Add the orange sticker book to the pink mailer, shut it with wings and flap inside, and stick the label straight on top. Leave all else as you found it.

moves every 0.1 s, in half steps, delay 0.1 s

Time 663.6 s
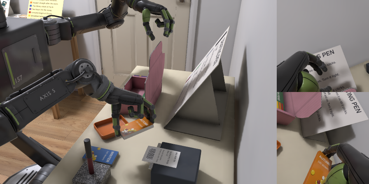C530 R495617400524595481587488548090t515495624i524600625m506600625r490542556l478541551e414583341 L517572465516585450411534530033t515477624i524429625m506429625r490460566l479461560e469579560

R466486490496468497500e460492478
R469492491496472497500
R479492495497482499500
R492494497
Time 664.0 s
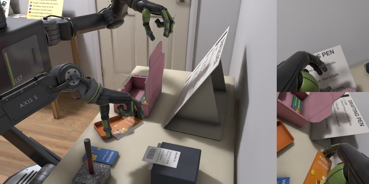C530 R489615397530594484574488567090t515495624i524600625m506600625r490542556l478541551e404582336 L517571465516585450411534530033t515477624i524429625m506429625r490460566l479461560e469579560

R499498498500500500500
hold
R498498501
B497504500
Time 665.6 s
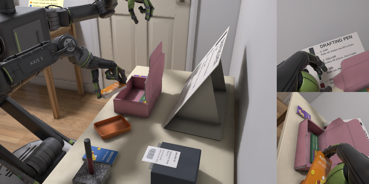C530 R475614453530594484572488568090t515495624i524600625m506600625r490542556l478541551e391582388 L502571520516585450411534529033t515477624i524429625m506429625r490460566l479461560e454579612

hold
hold
Rt501518502m500490501r500501500l500501500
hold
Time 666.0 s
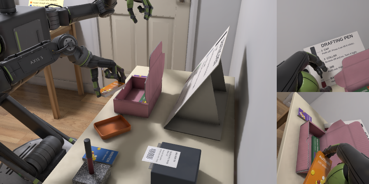C530 R474615454530594485572488568090t515495624i524600625m506600625r490542556l478541551e390582391 L502571521516586451411534530033t515477624i524429625m506429625r490460566l479461560e453579616

hold
hold
hold
hold
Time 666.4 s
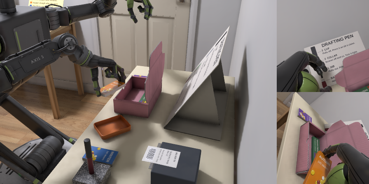C530 R474614455530594484572488568090t515494624i523600625m506599626r490543556l478542551e390582392 L502571522517585451411534529033t515477624i524429625m506429625r490460566l479461560e453579617

hold
hold
R513502516500490504500 L502498486
R528506533500478509500 L508500471499500498500
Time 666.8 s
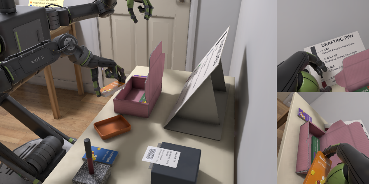C530 R474614455530594485572489569090t516494624i523600625m506599626r490543556l478542551e390582392 L502571522517585451411534529033t515477624i524429625m506429625r490460566l479461560e453579617

R538510544501472511500 L514504457
R539510547502468513500 L517504449498500496500
R540510549502466513500 L517504440
R542508548502468513500t499518502m500491500 L519504435498500496500
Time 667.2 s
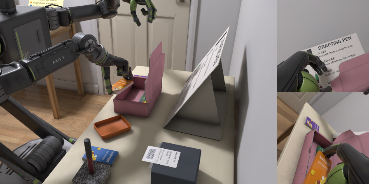C530 R483617465524597491556494583090t516494624i523600625m506599626r490543556l478542551e401583398 L506572512518585450411536529033t515477624i524429625m506429625r490460566l479461560e458579610

R542510548500468513500 L520504432498500496500
R538516546500470513500 L521504434500500496500
R528534538502476508500 L520504432500500496500
R513552522502486504500e521526528 L520504432497500495500
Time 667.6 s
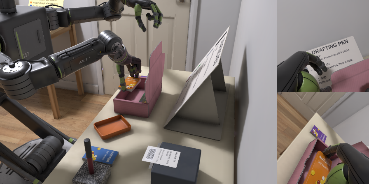C530 R491621475515599496535498594090t515494624i523599625m506599626r490543556l478542551e416584411 L511574497519584450412538529033t515477624i524429625m506429625r490460566l479461560e464579597

R498564510e508528512 L520506432
R490564503 L519508435498500496500e513498449
R493552499 L516512443498498496500
R499536498 L513514455498498496500
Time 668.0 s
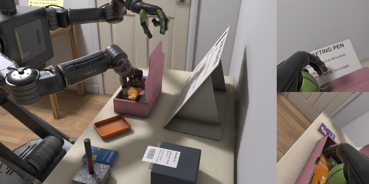C530 R492635477514599497531498595090t515494624i523599625m506599626r490543556l478542551e418591414 L516576483521583449413540529033t515477624i524429625m506429625r490460566l479461560e468579584

R502524499 L507520474
R504516500 L504522489499500498500
R503508501 L498514496
hold
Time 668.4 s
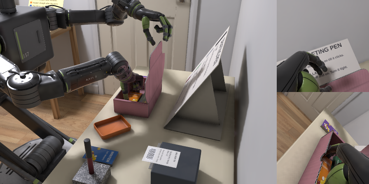C530 R492639477514599497532498595091t515494624i524599625m506599625r490543556l478542551e418594415 L517581478523583448413541528033t515477624i524429625m506429625r490460566l479461560e469582579

L500500500
hold
Rt501519502
R497506499
hold
L499498503
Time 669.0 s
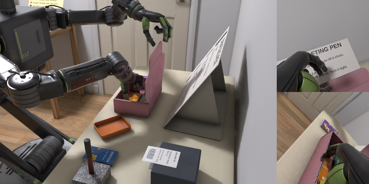C530 R492639477514599498532498595091t515493624i524599625m506599625r490543556l478542551e418594415 L518581478523582448413541528033t515477624i524429625m506429625r490460566l479461560e469582579

hold
hold
hold
Rt501509502i499495501m500496500 L500512500t500496500i500505500m500505500
R497504499t500501500i500499500m500499500 L500528500
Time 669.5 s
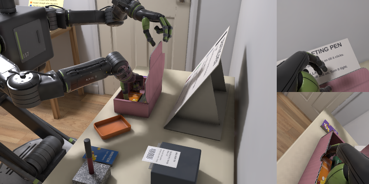C530 R492639477514599498532498595091t515493624i524599625m506599625r490543556l478542551e418594415 L518581478523582448414542528033t515477624i524429625m506429625r490460566l479461560e469583579

Rt500498500i500502500m500502500 L500536500t500496500i500505500m500505500
Rt500496499m500504500 L498530501t500496500i500505500m500505500
R498504501498498501500t500495499i500506499m500507500r500499502l500499501 L498518501i500505500m500505500
Ri500506499m500507500r500500504l501498505 Lt500496500i500506500m500505500
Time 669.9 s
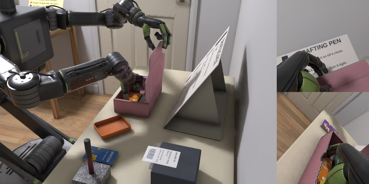C530 R493640477514599498532498595095t515491624i524601625m506601625r490543556l478542551e417594415 L518588478523583448413541528023t515473624i524435626m506435625r490460566l479461560e469586580

Rt501496499i500506498m500507500r500499504l500499503 Lt500496500i500506500m501505500
Ri500502500r501497504l501498505 Lt500496500i500506500m501505500
Rt501500500i500501500r500498504l500500503 Lt500496500i500506500m500505500
Ri501500500r500498504l500500502 Lt500496500i500506500m500506500
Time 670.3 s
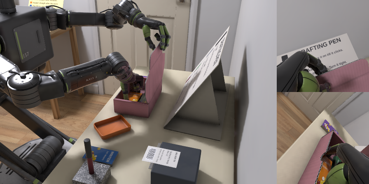C530 R493640477514599498531498595096t515486622i524606624m506607625r490541561l478540555e418594415 L518588478523582448414542528011t515468624i524442626m507442626r490460566l479461560e468586580

R497502499i500499500r500500502l500500502 Lt500496500i500506500m500506500
Rt500501500r500500502 Lt500499499i500502499m500501499
L500506500496500491500t500493498i498505498m499502498r500499499l500500499
Rt500501500m500501499l501500501 L500512500493500481500t500491497i498507496r500499498l500500497
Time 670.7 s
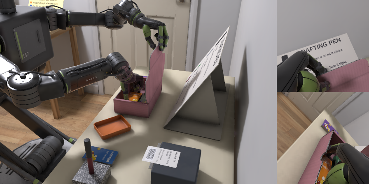C530 R493640477514599498531498595096t515487622i524605624m506608625r490540565l478540559e418594415 L518588478524582448414542528005t515467624i524446627m506447625r490460565l479461560e468587581

Rm500500499r500501501 L500516500492500475500t501486497i498507497m500505499r500500497
Rt500501501l501499501 L502520499491500473500t501486496i499507497m500504499r500500497l501500497
Rm501499500 L501520497490500471500i498508497m500504498r500500497l501499498
L501524497490500467500t499488496i498511496l501499498e487550511
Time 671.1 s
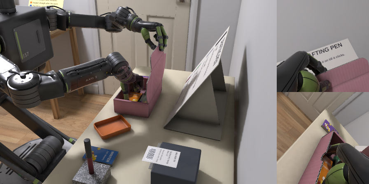C530 R492640477514599497531498595096t515487622i523606624m506608624r490540566l479539559e418594415 L519589478537574444422558525000t517463624i524446626m506450624r490459562l479461557e467593583

Rt501502501m501498501 L498526496489500465500
L498528496489502465500t499487495i497512495m499506497r500499498l500499498
Rm500498501 L500530496488502463500t499486495i496512495
Rm500497501 L502532495488500463500t499486495i495513495m499508496r500499498l500499498
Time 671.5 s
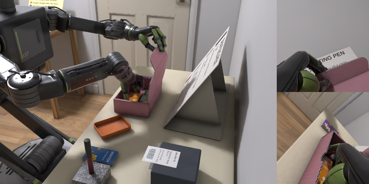C530 R492640477514599497531498595096t515487623i523605624m507608625r490540566l479539560e418594415 L519590478555555438442579519000t517461623i525447626m506449624r490458559l479459554e463607585

L502532495488500466500t499485495
L502532495488502468500t500485494i496514494m500510495e462580483
Rm500497501 L500536496491502469500e458578478
L497538495492500470500t500484493i497515493m499512493r500500499l500500499e452580470
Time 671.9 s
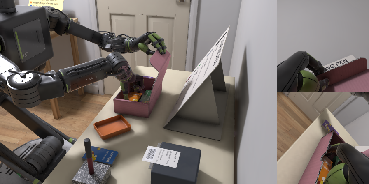C530 R492640477514599497531498595096t515488623i523605624m506608625r490540566l479539560e418594415 L520593478566536434462592512000t516460623i523446626m506448625r490458558l478459553e458619583

Rt501502500 L497542495492500475500e449576465
Rm500497500 L500540496493500481500e453562468
L502542499496500487500t503482493i498511496r500499499e464544478
Rm500496500 L500544500497500490500e476528487
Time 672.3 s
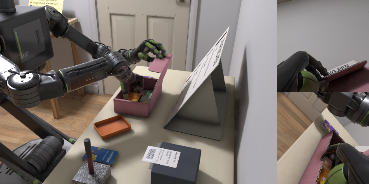C530 R492640477514599498531498595096t515488623i524606624m506607625r490540566l479539560e418594415 L520597477572517433482598505000t513461623i523449625m501447624r490458557l478459552e449633577

Rm500496501 L499536498500502496500e487516496
L501526497t504481492m505514494l500500499
L499508498504502509500
Rt501500500m500498501 L493490499504500513500
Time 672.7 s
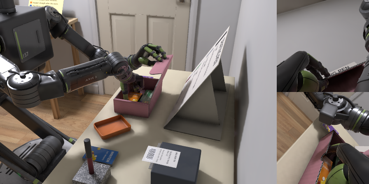C530 R492640477514599497531498595096t515489623i524606624m506606625r490540566l479539560e418595415 L520600478573510432489599503000t514460623i525447626m502443626r490457556l478459551e446637575

R499502498 L487476500504500513500e499500503
Rt500499500m500499501 L481470503505502515500
R497494499 L478470504507502519500
R497482499 L474476506506500521500
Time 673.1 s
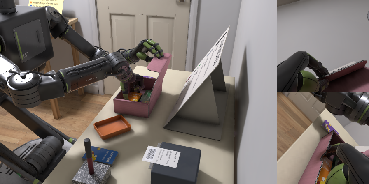C530 R493640477514599498531498595096t516488623i524606624m506605626r490540566l479539560e418594415 L518596478571519432480598506000t515460623i525448626m507447626r490457556l478459551e447636577

R498480501 L480484505505498515500
R498488501m500502499 L488494504504500507500
Rt499500500 Lt503481492m498510494
hold
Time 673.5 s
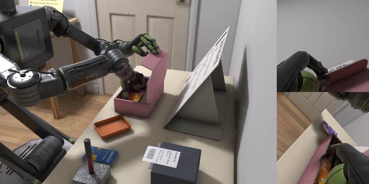C530 R492637477514599497531498595096t516488623i524606624m506604626r490540566l479539560e418593415 L514593479568529433469595510000t515460623i525447626m507447626r490457556l478459551e452628583

hold
hold
Lt503485494i497509496m499508495
R498498501 Lt503488495i497508497m499507496
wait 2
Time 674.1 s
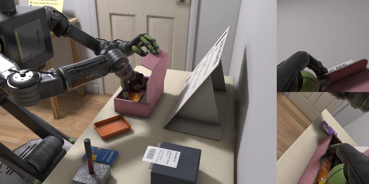C530 R492637477514599497531499595096t515488623i524606624m506606625r490540566l479539560e418593415 L514594479568529433469595510000t515460623i524447626m507447626r490457556l478459551e452628583

hold
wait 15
R496474502t500506501i500496501m500496500 L498496501502500504500t503489496i498507497m499506497
R495446503t500518502i500483502m500488500 L496494502504500507500t501496499i499503499m500503499
R488418499503504501500i500484501m500488500e496456488 L496492502504500507500t500501500i500499500m500499500
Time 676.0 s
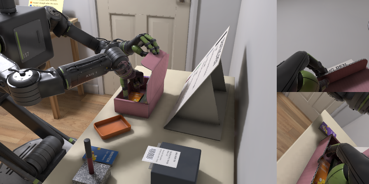C530 R492634477514599497531499595096t515491623i524603625m506604625r490540566l479539560e418592415 L514593479568531433467594511000t515460623i524447626m506447626r490457556l478459551e452627583

R482408496505508502500t500514500i500488500m500488500 L494494501502498508500t500503500i500497500m500497500
R473418487510518502500t500512500i500490500m500488500 L494492501503498510500t500505500i500496500m500495500
R464440478515526504500t500514500i500488500m500488500 L492492502504500509500t500516501i499483499m500485500r500502503l501501503
R462456472518530504500t500507500i500488500m500488500 L479484511502500508500t500518501i500481499m500485499r500503504l500501503
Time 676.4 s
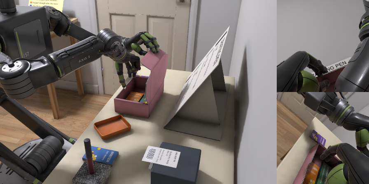C530 R488617476513599501540494591060t515511624i523584626m506587625r490540566l479539560e416584411 L513593480566537434461591512007t515464623i524443626m507442626r490457556l478459551e455624585

R462462472518530504500t500504500i500495500m500489500 L464474522503500510500t500513501m500486499r500502507l501502506
R460464473516530505500t500502500i500497500m500495500 L458464537503500514500i500494500l500501504
R460464473516530505500t500503500m500497500 L465460546501498520500t500502500r500501503
R462464472518530504500t501504499i500496499m500498499l500500499 L495464556498496528500r500500502l500500502e511448544
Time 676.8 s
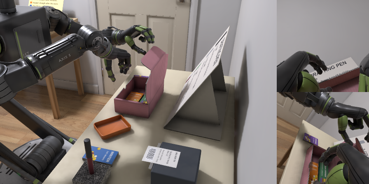C530 R479609470511599511560484579043t515517625i523576626m506576625r490540566l479539560e405582401 L506587485562544435453587514039t515480624i524425626m507426625r490460563l478461557e456618590

R462464472518530504500t500501500i500499500m500499500 L525470559495494531500r500500502e509446545
R462466474518530504500 L538482555495494534500l501500502
R464468473519530506500 L537496547493492535500r500500502
R471470472519530506500l500500501e448486477 L534508537493492535500e500486509
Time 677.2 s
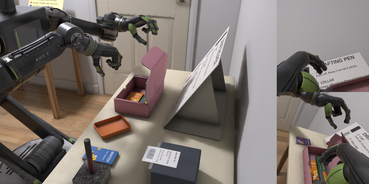C530 R471600463512596524578476557041t515519624i524574625m506575625r490541566l479539559e390581392 L511584498551557436430571507040t515480624i524425626m507426625r490460565l479461559e458607600

R474472470516530505500 L531516531493492535500l500500501e499486512
R480476470516532505500 L532522529493492535500e501484511
R486480471518532504500 L531526527493492535500
R492484470518530504500 L529528523493492535500
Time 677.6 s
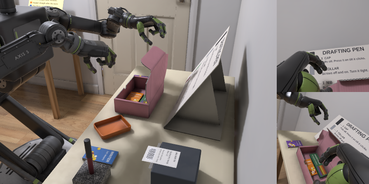C530 R467596458514594532589474537041t515519625i524574625m506575625r490541566l479539560e382578388 L517588504540564435416554501040t515480624i524425626m507426625r490460566l479461560e458605602

R498486470518530504500 L529528523493492535500
R505492470516530505500 L530532521493494535500
R510496470516530505500 L530534521493492535500
R518500469518530504500 L530534521492492533500
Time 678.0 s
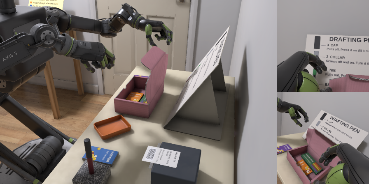C530 R468594451519589541596474512041t515519625i524574625m506575625r490541566l479539560e376579386 L524596508526570433404529494040t515480624i524425626m507426625r490460566l479461560e458604602

R524502468518530504500 L528534520492492533500
R530508467516530505500 L525532519494494532500
R536510469515532504500 L521526516495494527500
R542514468517532503500 L513514509498496514500
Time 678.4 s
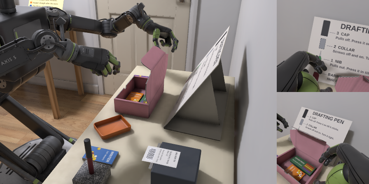C530 R474595444526584547597478487041t515519625i524574625m506575625r490541566l479539560e374580386 L529603512512571430401504488040t515480624i524425626m507426625r490460566l479461560e459604600

R544516467517530503500
R546516466516530505500 L498498501500500500500
R548516467516532505500
R548516467517532503500e530504510
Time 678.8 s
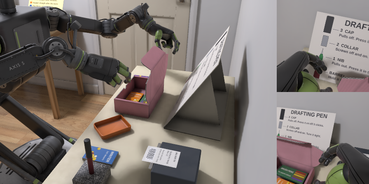C530 R485598437534579551591485462041t515519625i524574625m506575625r490541566l479539560e378582387 L530605513510571430401500487040t515480624i524425626m507426625r490460566l479461560e459604600

R547516468517532503500
R547516468517532503500
R545518469516530505500
R539512471515526504500
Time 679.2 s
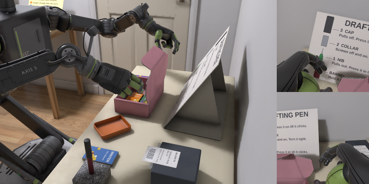C530 R496602430544573552580494440041t515519625i524574625m506575625r490541566l479539560e384584389 L530605513510571430401500486040t515480624i524425626m507426625r490460566l479461560e459603600

R533510477513522503500
R518506487505514502500
hold
hold
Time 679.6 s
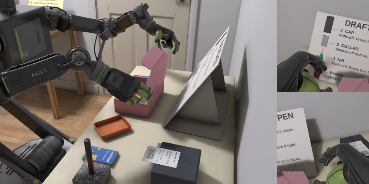C530 R502604426549571551572500430041t515519625i524574625m506575625r490541566l479539560e390585391 L530605513510571430401500486040t515480624i524425626m507426625r490460566l479461560e459603600

hold
R501496511500502500500t500505500i500495500m500495500 L499498489500502500500t500496500i500506500m500505500
R507496523 L501500475500504500500
R511496530499502498500t500505500i500495500m500495500 L499500467500504500500t500496500i500506500m500505500
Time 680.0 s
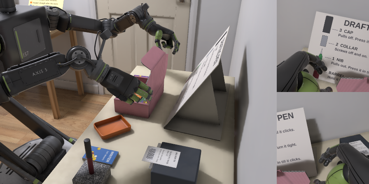C530 R502604427550571550571500430036t515521625i524572626m506572625r490541566l479539560e390586392 L530605511509571430401500487035t515478624i524428626m507428625r490460566l479461560e459603599

R511498530t500505500i500494500m500495500e521498510 L496498466500504500500t500496500i500506500m500505500
R508498534500502500500t500505500i500495500m500495500e521494510 L493496463500504500500i500506500m500505500
R508496534t500505500i500494500m500495500 L491496464t500496500i500506499m500505500e511496477
R509496531t500505500i500494500m500495500 L489496470t500496500i500506499m500505500
